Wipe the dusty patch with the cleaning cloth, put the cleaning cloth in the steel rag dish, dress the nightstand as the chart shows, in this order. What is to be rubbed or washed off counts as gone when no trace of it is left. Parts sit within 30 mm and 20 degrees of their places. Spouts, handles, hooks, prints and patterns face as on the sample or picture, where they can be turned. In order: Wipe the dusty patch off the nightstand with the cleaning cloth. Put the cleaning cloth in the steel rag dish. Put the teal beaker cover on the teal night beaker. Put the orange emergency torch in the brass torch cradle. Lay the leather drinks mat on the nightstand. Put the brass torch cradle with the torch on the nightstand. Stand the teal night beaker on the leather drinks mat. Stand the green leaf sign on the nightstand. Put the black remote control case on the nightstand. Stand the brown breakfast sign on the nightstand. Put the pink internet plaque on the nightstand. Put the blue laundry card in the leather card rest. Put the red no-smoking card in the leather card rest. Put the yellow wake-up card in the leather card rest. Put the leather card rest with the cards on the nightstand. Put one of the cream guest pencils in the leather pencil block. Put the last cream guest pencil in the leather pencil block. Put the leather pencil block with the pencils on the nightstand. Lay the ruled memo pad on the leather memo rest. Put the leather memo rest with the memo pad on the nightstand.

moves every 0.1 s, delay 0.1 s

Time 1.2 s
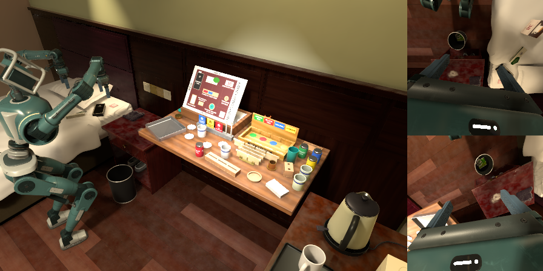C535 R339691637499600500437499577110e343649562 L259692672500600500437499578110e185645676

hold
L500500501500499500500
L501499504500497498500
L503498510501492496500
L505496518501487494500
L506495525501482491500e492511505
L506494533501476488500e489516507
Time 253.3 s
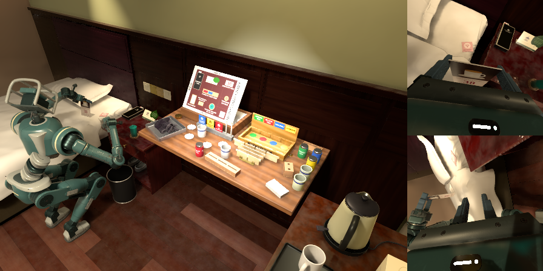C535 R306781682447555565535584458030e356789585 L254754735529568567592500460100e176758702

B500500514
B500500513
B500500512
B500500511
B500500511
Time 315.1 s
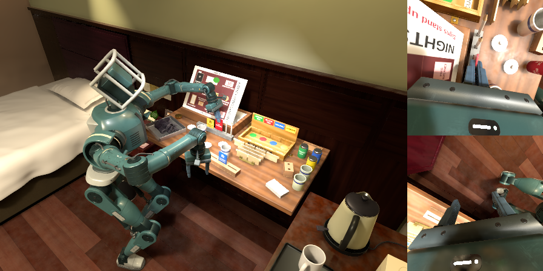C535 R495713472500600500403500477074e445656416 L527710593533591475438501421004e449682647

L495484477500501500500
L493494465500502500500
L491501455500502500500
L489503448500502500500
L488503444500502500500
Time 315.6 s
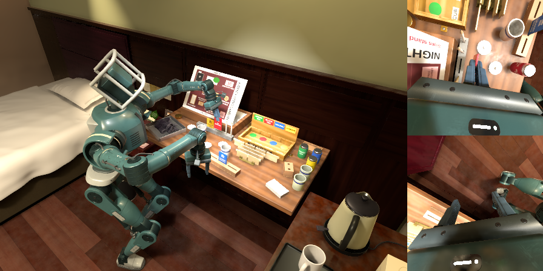C535 R495713472500600500403500477074e445656416 L523707574533591474436501423004e458682641

L487503444499503500500e526498474
L487503444499503500500e525499473
L488504445499502500500e526498469
L488504445500502500500
L489503447500502500500
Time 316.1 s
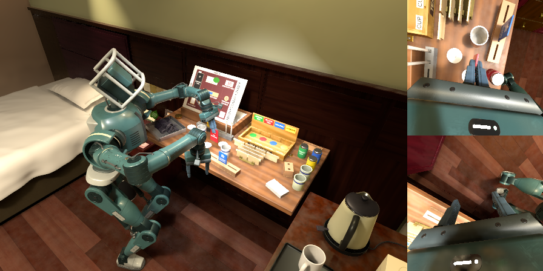C535 R495714472500600500403500477074e445656416 L517709547531591472434500425004e472681625

L490505456500502500500
L493508468499502500500
L496511482
L498513492
L499509498
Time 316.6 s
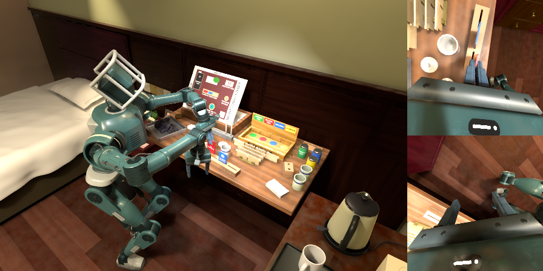C535 R495713472500600500403500477074e445656416 L513713529531591471431500427004e477683615

hold
hold
L500500500
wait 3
L503500499501500500500
L506500499
L508501499
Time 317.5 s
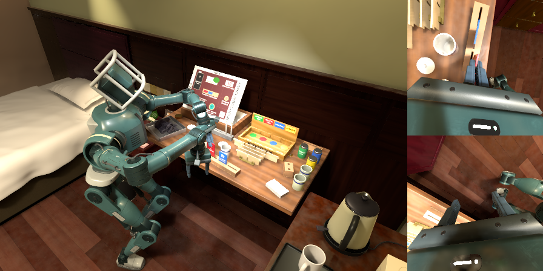C535 R495713472500600500403500477074e445656416 L513714529530591472431500427004e478683614

L507501499500499500500
L505504499
L502507500
L500509500
L499509500
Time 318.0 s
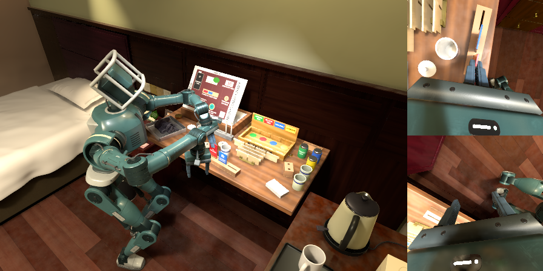C535 R495713472500600500403500477074e445656416 L516717529531591472432500427004e478684614

L499509500
L500509500
hold
L500502500
hold
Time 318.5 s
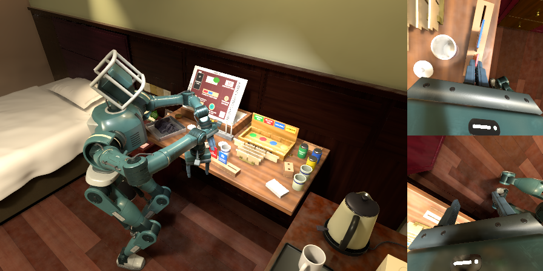C535 R495713472500600500403500477074e445656416 L516720529531591472432500427004e478686614

hold
L500503500
L500507500
L500509500
L500509500500500500518
hold
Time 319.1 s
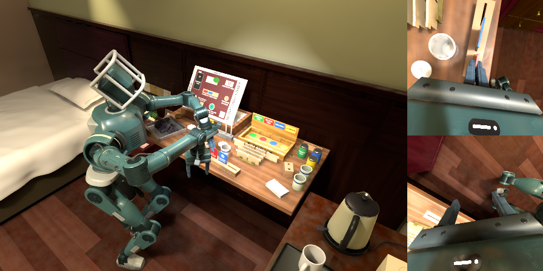C535 R495713472500600500403500477074e445656416 L516723529531591472432500427007e477688614

hold
hold
L500499501
L499494501
L498487502
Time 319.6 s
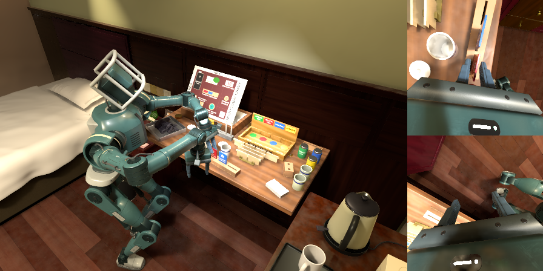C535 R495713472500600500403500477074e445656416 L516723529531591472432500427022e477688614

L497476503
L496469506
L496471513
L496479521
L498489533500499501500
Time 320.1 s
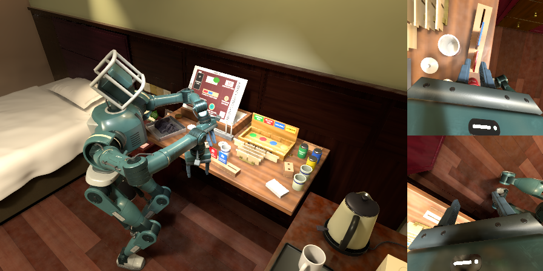C535 R495713472500600500403500477074e445656416 L514711533531591472432500427022e476682618

L498496544500498501496
L498500552500498500500
L498500555500498500500e467498541
L499500555500498500500
L498500555500498500500
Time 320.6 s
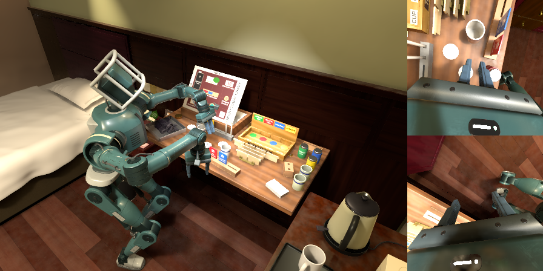C535 R495713472500600500403500477074e445655416 L513708561532591473435500424018e461681638

L498500556
L498499556500498500500
L499499555500498500500
L498500555500498500500
L498500552500498500500
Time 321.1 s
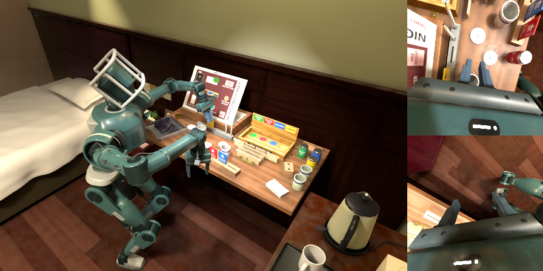C535 R495713472500600500403500477074e445655416 L512708587533591473437500423018e440681652

L498500546
L500500533501499500500
L500500520501499500500
L500500509
hold
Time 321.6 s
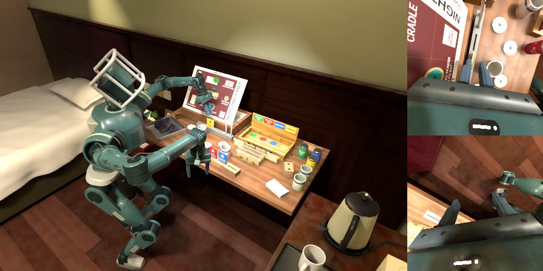C535 R495713472500600500403500477074e445655416 L511708606533591474438500421018e431679656

hold
L500500500
hold
hold
L500505500
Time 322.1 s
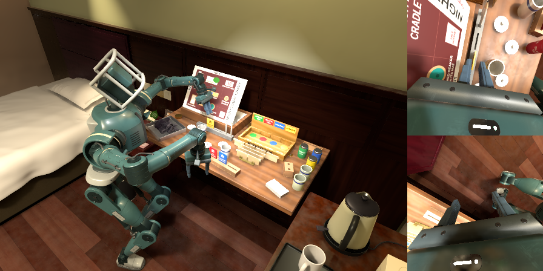C535 R495713472500600500403500477074e445655416 L511708606533591475439501421018e431679656

L501510499499500500500
L502518498
L503523497
L504525497
L504523497
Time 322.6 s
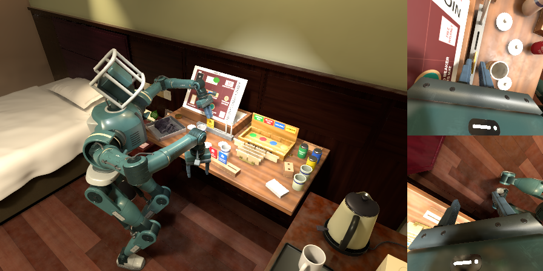C535 R495713472500600500403500477074e445655416 L513719605533591474439500421018e430681656

L503518498
L501512498
L500506499
hold
hold
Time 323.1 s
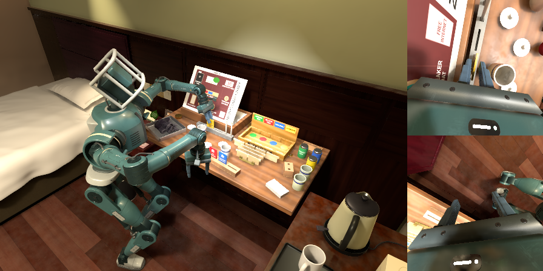C535 R495713472500600500403500477074e445655416 L513723604533591474439500421018e431682656

L500500500500500500482
hold
hold
hold
hold
hold
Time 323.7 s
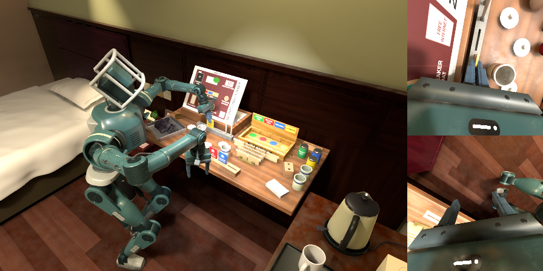C535 R495713472500600500403500477074e445655416 L513723604533591474439500421004e431682656

L501493500
L501485500
L500475500
L500469499
L502467495
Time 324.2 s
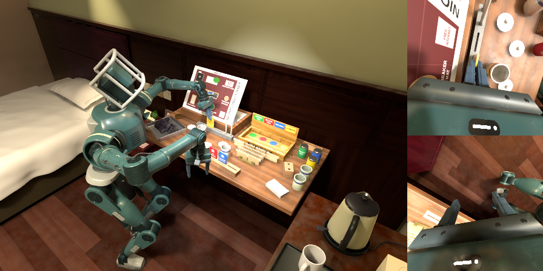C535 R495713472500600500403500477074e445655416 L513712604533591474439500421004e432681656

L503470489
L507477477e524497491
L510484464500501500500e531497487
L513487454
L514488449500502500500
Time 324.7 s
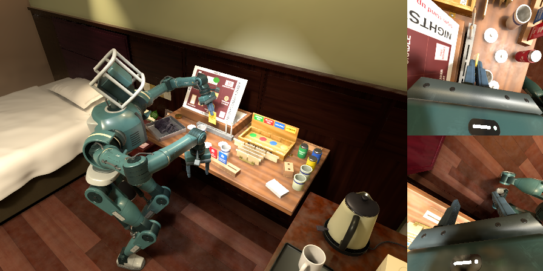C535 R495713472500600500403500477074e445655416 L517703590533591474438500422004e446680649

L515488447
L515488446
L515488446500501500500
L515488446500502500500
L514488447
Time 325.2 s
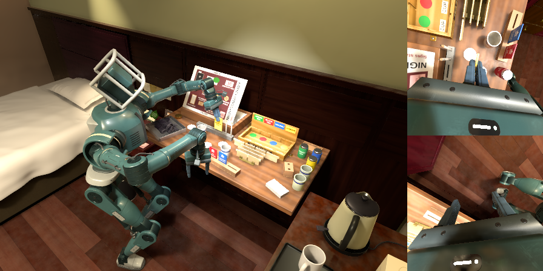C535 R495713472500600500403500477074e445655416 L526695558531591473435499424004e468677631

L514488448500501499500
L514488447500502499500
L515488447
L515488447499501500500
L515488447499501499500
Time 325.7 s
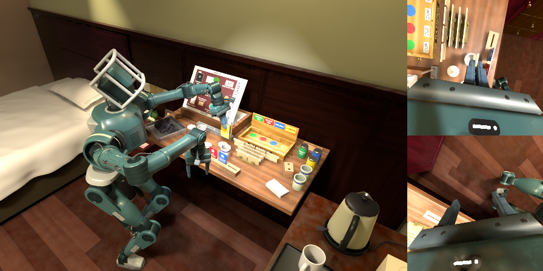C535 R495713472500600500403500477074e445655416 L534689530531591472434499425004e481671606

L514490447500502499500
L514494449
L512504457
L509516467499501499500
L507531478
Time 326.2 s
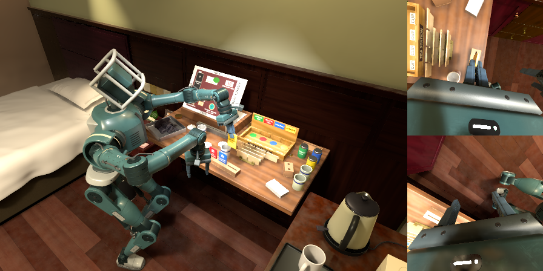C535 R495713472500600500403500477074e445655416 L539690509531591471432500427004e484668583

L505543487
L502547494
L500545499
L500533500
L500522500
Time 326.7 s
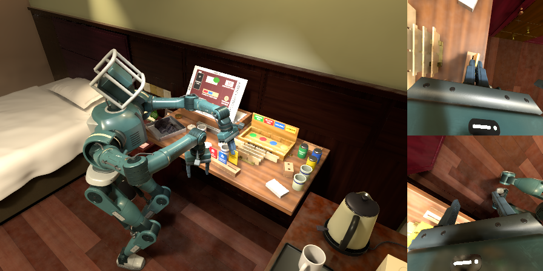C535 R495713472500600500403500477074e445655416 L541712505531590471432500427004e485679583

L500509500
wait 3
L500500500
hold
hold
L500500501501500501500
L499501501
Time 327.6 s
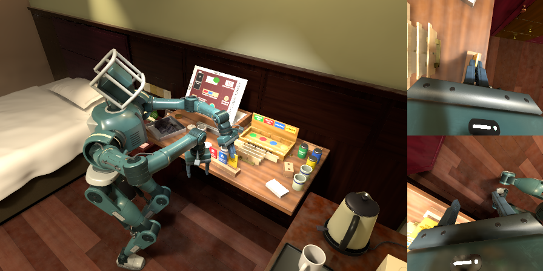C535 R495713472500600500403500477074e445655416 L541714506530591471432500427004e485680583

L499505500
L500509500
L500509500
L500508500
L500509500
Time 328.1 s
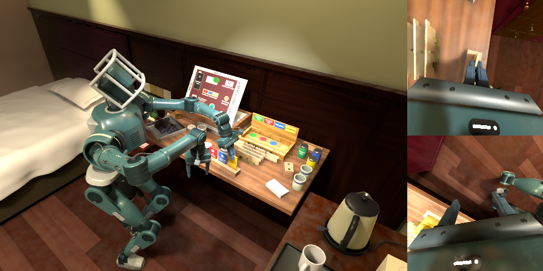C535 R495713472500600500403500477074e445655416 L540718506530591472432500427004e485682583

L500510500
hold
L500502501
hold
L500500500
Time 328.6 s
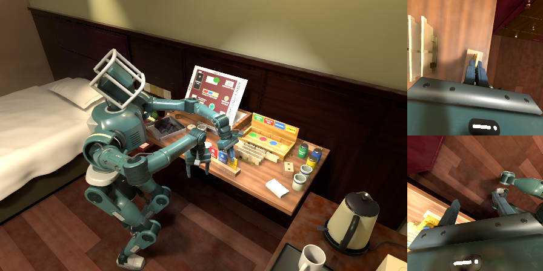C535 R495713472500600500403500477074e445655416 L540720506530591472432500427004e485683584

hold
L500503500
L500507500
L500509500
L500509500500500500518
hold
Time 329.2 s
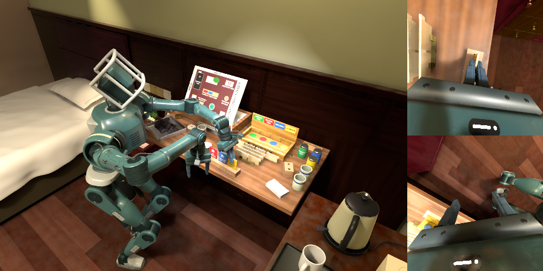C535 R495713472500600500403500477074e445655416 L540723506530591472432500427006e485685584

hold
hold
L500499500
L499494501
L498487502
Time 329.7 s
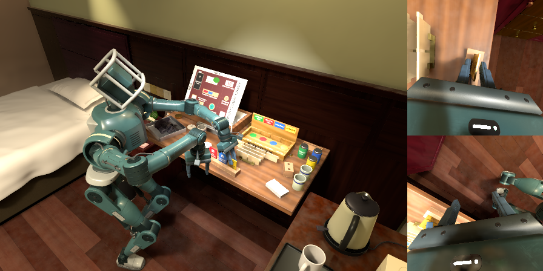C535 R495713472500600500403500477074e445655416 L540723506530591472432500427022e485685584

L497477503
L495470504
L494472505501500502500
L493481507504500504500
L491492508506500507500
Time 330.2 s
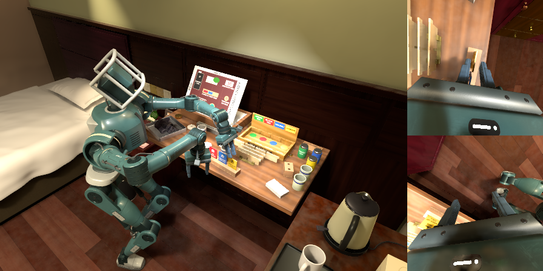C535 R495713472500600500403500477074e445655416 L538711508528592474432500427022e485678585

L488499510509500509540
L486504513511500512540
L485505515512500513538
L485505514512500513500
L486504513511500511500
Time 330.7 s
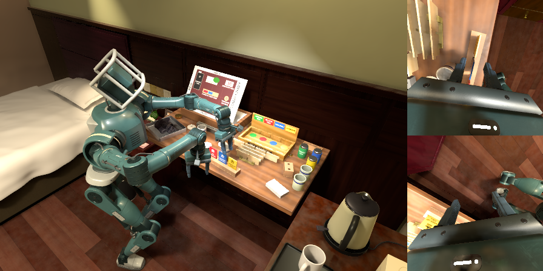C535 R495713472500600500403500477074e445655416 L531712515508599492432500427055e485675579

L490503509508501508500
L494502506505500505500
hold
hold
L500500500
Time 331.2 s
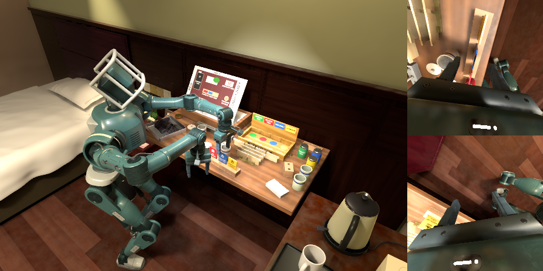C535 R495713472500600500403500477074e445655416 L528713518500600500432500427066e484674577

hold
hold
hold
hold
L500505500
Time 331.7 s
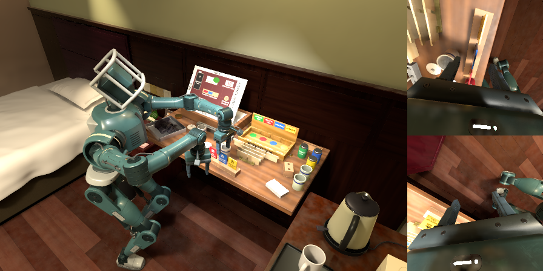C535 R495713472500600500403500477074e445655416 L527713518500600500432500427066e484674577

L500512500
L499523500
L499530500500501500500
L500533500
L500532500
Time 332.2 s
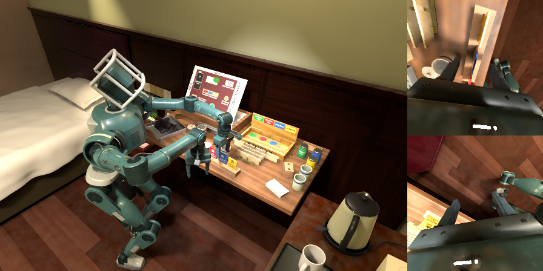C535 R495713472500600500403500477074e445655416 L527725518500600500431500427066e485680578

L500530500
L500527500
L500522500
L500515501
L500507500
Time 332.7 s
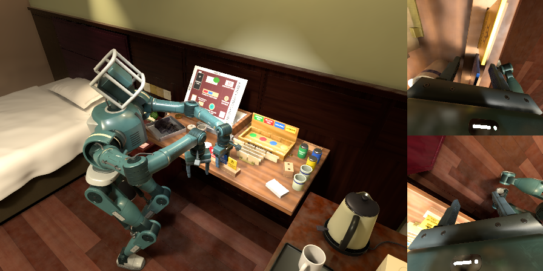C535 R495713472500600500403500477074e445655416 L527738518500600500431500427066e484686579

L500502500
hold
L500500500500500500460
L500500500500500500460
L500499500500500500460
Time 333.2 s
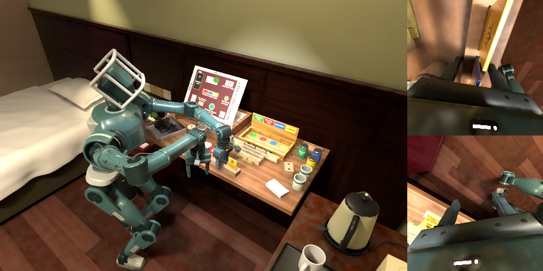C535 R495713472500600500403500477074e445655416 L527738518500600500431500427054e484687579

L500499500500500500460
L499499500500500500460
L500499500500500500490
L500499500500500500490
L500499500500500500490
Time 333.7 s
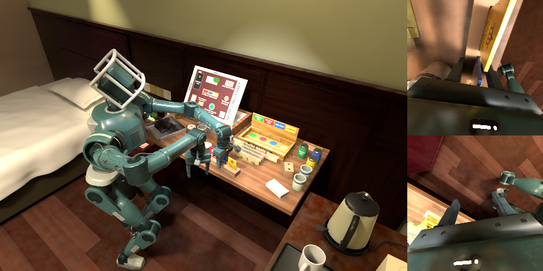C535 R495713472500600500403500477074e445655416 L527738518500600500431500427048e484687579

hold
hold
hold
hold
hold
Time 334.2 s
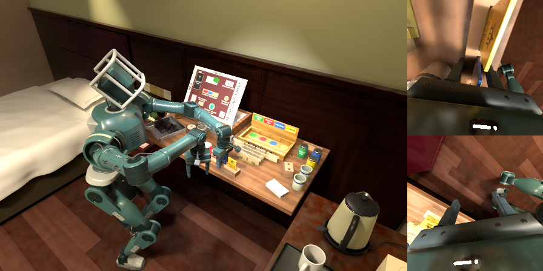C535 R495713472500600500403500477074e445655416 L527738518500600500431500427048e484687579

hold
hold
hold
L500492500
L500483500
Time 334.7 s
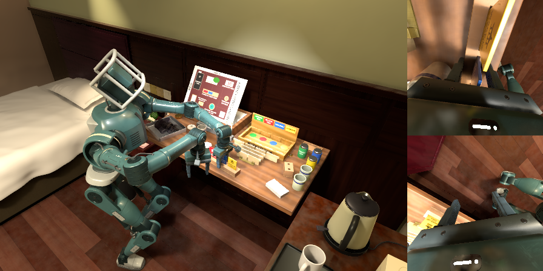C535 R495713472500600500403500477074e445655416 L527736518500600500431500427048e484686579

L500471501
L500462502
L499453506
L497449511
L496449519
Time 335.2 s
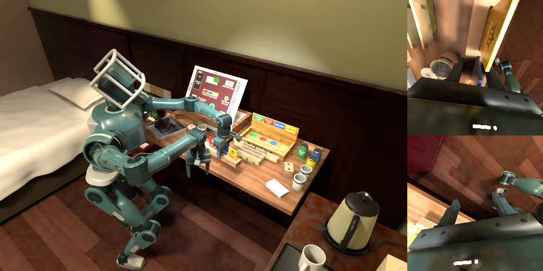C535 R495713472500600500403500477074e445655416 L527717520500600500431500427048e485676581

L495453527e497471523
L493464536e494467534
L491476543e491476543
L488488549e488483549
L484496553e485492553
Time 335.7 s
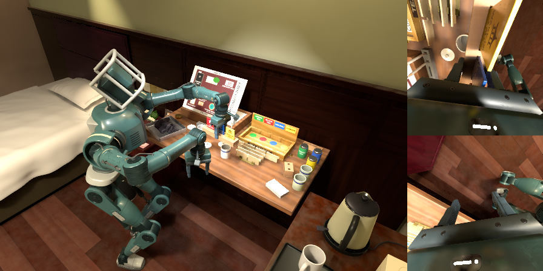C535 R496713472500600500403500477074e445655416 L522701543500600500431500427048e481663600

L479499554e481500555
L474500552e479505551
L470499549e475506549
L467499548e471505547
L466499547
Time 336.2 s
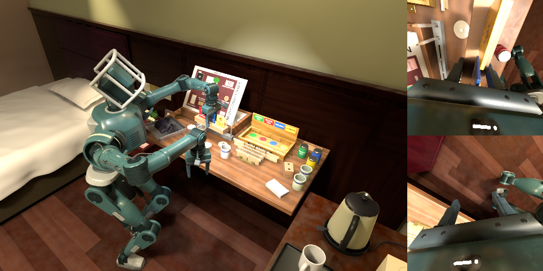C535 R495713472500600500403500477074e445656416 L507701569500600500431500427048e469665627

L466499546
L468499544
L471499539500500501500
L479499529
L487499518
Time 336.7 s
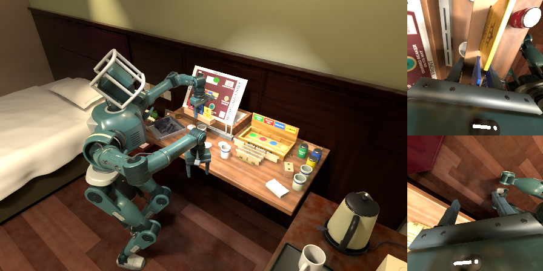C535 R495713472500600500403500477074e445655416 L493701588500600500431500427048e451669645

L495499508
hold
hold
hold
hold
L500500500
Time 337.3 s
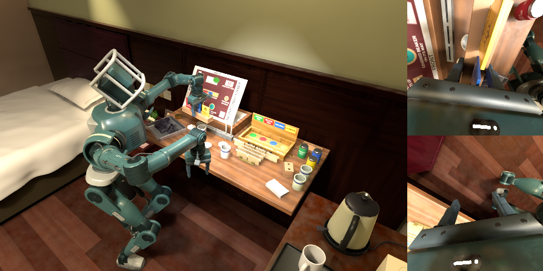C535 R495713472500600500403500477074e445655416 L491701590499600500431500427048e449669647

hold
hold
hold
B495500503
B484498512
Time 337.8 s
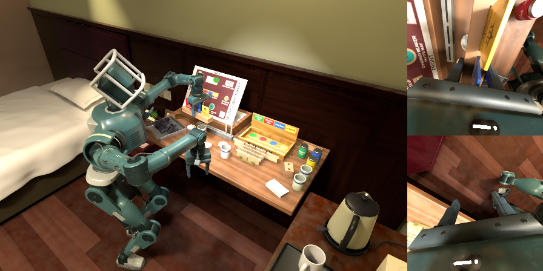C535 R495713472500600500403500476074e445655416 L491701590499600500431500427048e448670647

L498499500 B468496524
B455494535
B447493540
B448492540
B455493535
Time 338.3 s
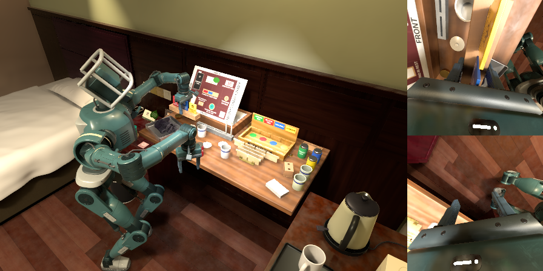C535 R478713485500600500406500465074e435655423 L460701601500600500441500419048e411670652

B468495525
B484498513
B497503505
B502509506
B500517512
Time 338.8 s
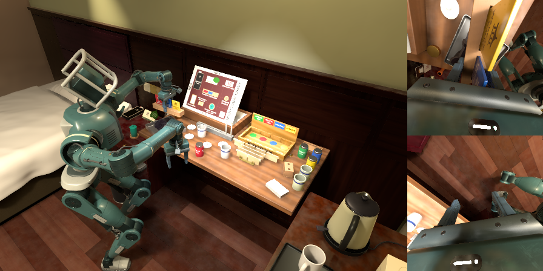C535 R472713491500600500408500460074e432655427 L447701606499600500445500416048e395670655

B498524519
L499499501 B497529524
B496532527
B496534528
B496534527
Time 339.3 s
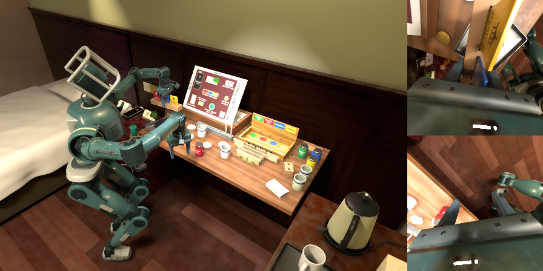C535 R472713516500600500412500452074e438655449 L437701629499600500453500412048e381670673

B496531525
B497526522
B498521518
B499515513
B499508506
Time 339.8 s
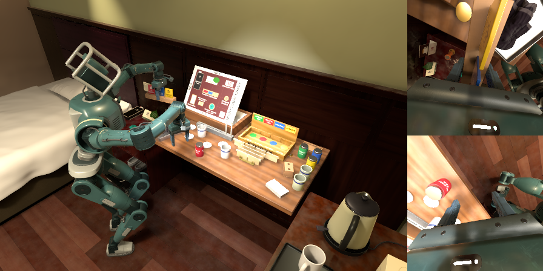C535 R470713538500600500416500446074e441655468 L427701648500600500459500409048e368670687

hold
hold
hold
hold
L497503504
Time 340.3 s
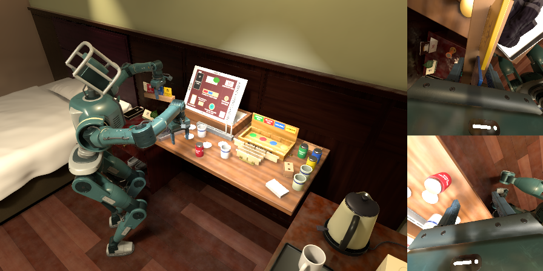C535 R470713538500600500416500445074e441655469 L426701648499600500459500409048e368670688

L493509509500501500500
L487519517
L482527524500502500500
L478533530500502500500
L476536532500502500500
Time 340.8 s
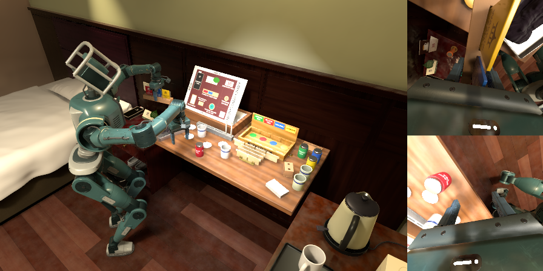C535 R470713538500600500416500445074e441655469 L420711656500600500457500410048e354675690

L476537533500503500500
L476537533500503500500
L475537534500502500500
L475537534501502500500
L475537534501503500500
